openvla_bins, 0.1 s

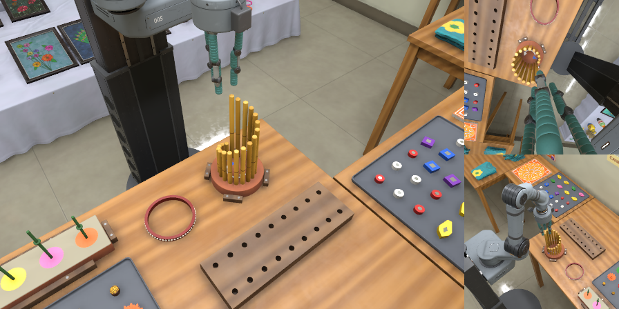R -21 -161 746, 2 66 75, -98 17 -12, 34. Base. Camera 752, -1 -66 -75

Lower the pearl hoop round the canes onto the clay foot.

123 130 125 128 128 128 68 128 128 128
